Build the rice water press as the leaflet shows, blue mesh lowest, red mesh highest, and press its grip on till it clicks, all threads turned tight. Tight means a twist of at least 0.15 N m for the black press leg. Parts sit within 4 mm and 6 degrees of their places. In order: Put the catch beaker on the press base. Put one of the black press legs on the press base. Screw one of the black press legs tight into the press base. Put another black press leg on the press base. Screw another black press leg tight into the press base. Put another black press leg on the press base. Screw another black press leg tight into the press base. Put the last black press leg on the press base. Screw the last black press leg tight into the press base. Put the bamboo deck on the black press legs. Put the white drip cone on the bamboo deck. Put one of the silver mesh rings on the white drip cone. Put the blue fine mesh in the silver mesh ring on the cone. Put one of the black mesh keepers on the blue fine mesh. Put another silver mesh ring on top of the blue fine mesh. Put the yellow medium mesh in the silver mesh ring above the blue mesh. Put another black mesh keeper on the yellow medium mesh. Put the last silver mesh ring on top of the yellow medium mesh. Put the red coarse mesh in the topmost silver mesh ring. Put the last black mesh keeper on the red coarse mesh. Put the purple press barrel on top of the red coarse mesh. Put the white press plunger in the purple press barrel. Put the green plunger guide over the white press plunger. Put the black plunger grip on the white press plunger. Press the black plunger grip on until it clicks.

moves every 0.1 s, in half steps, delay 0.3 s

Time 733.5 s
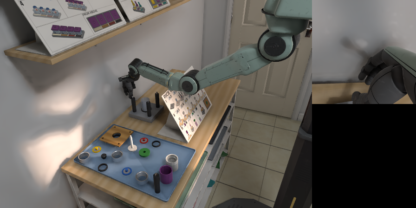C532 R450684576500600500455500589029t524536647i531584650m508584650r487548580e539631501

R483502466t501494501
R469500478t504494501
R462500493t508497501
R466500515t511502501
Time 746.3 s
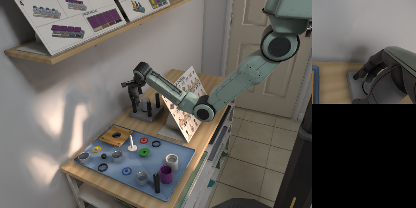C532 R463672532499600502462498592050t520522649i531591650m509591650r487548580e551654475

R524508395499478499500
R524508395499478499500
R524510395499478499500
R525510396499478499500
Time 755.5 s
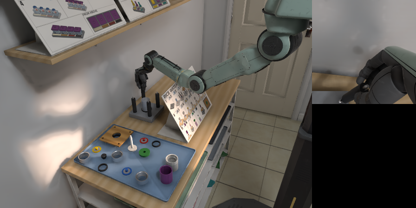C532 R469681592500600500448500585016t519536648i531570649m508573649r487552568e549635509

R500500494
R497502486
R496508485
R497510492
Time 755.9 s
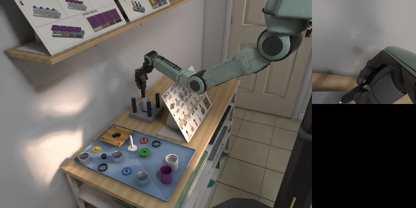C532 R468681592500600500448500585017t519536649i531570650m508573650r487552568e549635509

R499512499
R500512500
R500512500
R500510500
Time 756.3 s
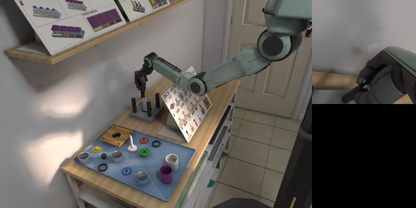C532 R468683589500600500448500585017t519536649i531570650m508573650r487552568e549636507

R500506500
R500502500
hold
hold
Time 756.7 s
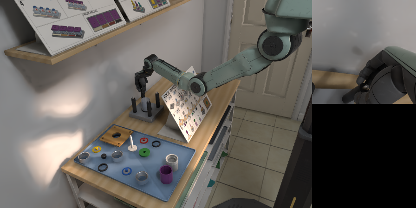C532 R468685589500600500448500585017t519535649i530570650m508573650r487552568e549636507

R500504500t500504499i500499500m500498499
Rt500501500i500501500m500500501
Rt500499500m500501500
Ri500501500m500501500
R500504500t500499500i500501500m500501499
Rt500499500i500502500m500502500
Rt500495500i500505500m500505500r500500501
Rt500493499i500511500m500508500r500498505
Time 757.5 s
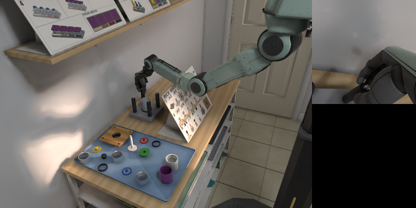C532 R468686589500600500448500585020t519534649i531571650m508574650r487552568e549637507

Rt500495499i500510500m500507500r500497508
Rt500499500r500497508
R499500501r500499506
R494496506m500501500r500500504
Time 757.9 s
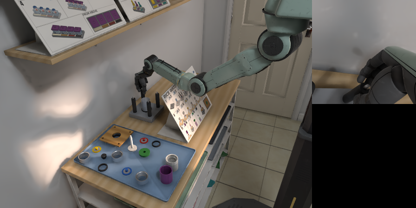C532 R468686589500600500448500585029t519530649i531577650m508579650r487551569e550637507

R487492510
R478494512r500500502
R473498513
R473498522t501504499
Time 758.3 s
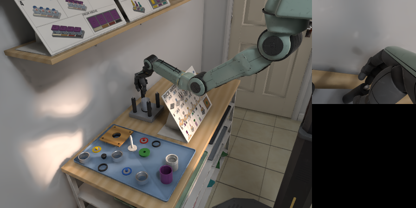C532 R467686590500600500448500585036t519528649i531583650m508583650r487549578e549636507

R479500533t501507499
R496500538t500510498
R517498539t497510498
R534500528t493508498
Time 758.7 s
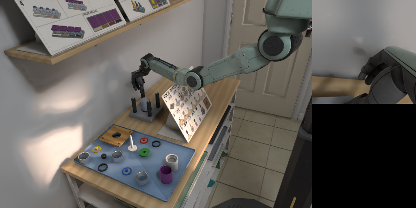C532 R462685592500600499448501585043t520521650i531583650m508584650r487549580e544628511

R544502509t491502499
R541506487t492496500
R525504471t495494501
R504502465t498494502
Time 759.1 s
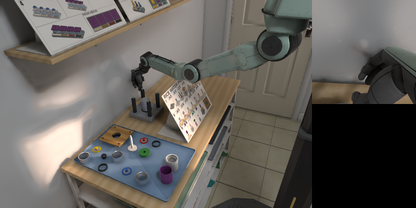C532 R463684599500600500448500586029t524536647i531583650m508584650r487549580e544623515

R484502465t500494502
R469502475t504494502
R460502489t508497501
R462500510t510502500
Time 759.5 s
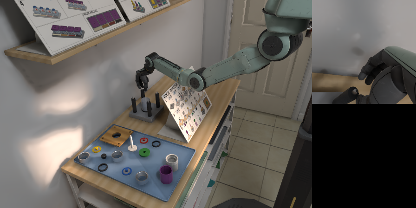C532 R469685595500600500448500585032t513533647i531583650m508584650r487549580e549633511

R472500529t510508500
R495500540t506512499
R518498542t501512499
R534498528t497509499
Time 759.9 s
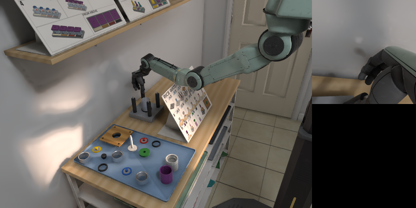C532 R462685592500600500448501585046t517518650i531583650m508584650r487549580e545629511

R544500509t492504499
R538504487t491498500
R526508470t492493501
R507506462t495489502
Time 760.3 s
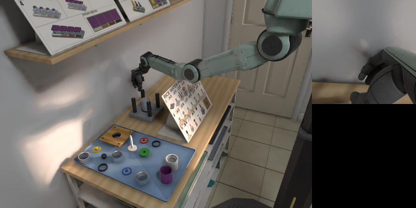C532 R463684599500600500448500585029t528535648i531583650m508584650r487549580e544623515

R487506462t498487502
R467502474t503489502
R459502488t507493501
R462500510t510500501
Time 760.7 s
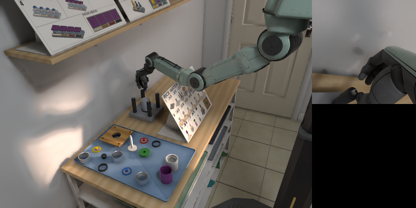C532 R469685595500600500448500586029t514536647i531583650m508584650r487549580e549633511

R474500530t508506500
R496498538t505509499
R517498539t501510499
R534498528t496509499
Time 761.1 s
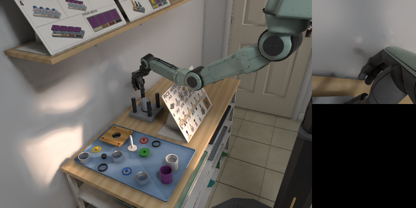C532 R462685592500600500448500585046t518519649i531583650m508584650r487549580e544629511

R544500512t492506499
R544506492t489499500
R531508471t488493501
R508508460t491488502
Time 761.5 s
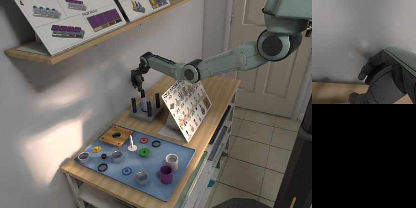C532 R463684599500600500448500585032t530533648i531583650m508584650r487549580e544623515

R487506462t496487502
R467502474t501490502
R460500489t506494502
R463500512t508500501
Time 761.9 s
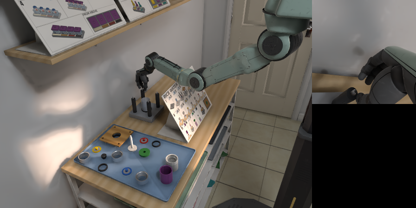C532 R469685595500600500448500586030t514534647i531583650m508584650r487549580e549633511

R474500530t509506500
R493500538t506511499
R516498541t502514499
R534498528t497514499
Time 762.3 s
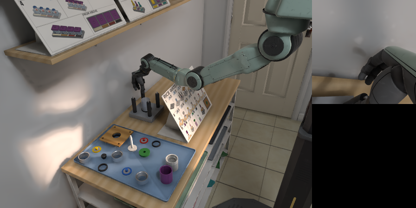C532 R462685592500600500448501585048t515516650i531583650m508584650r487549580e544628511

R547500515t492509499
R558504495t489501500
R552508470t489494500
R515510450t493493501
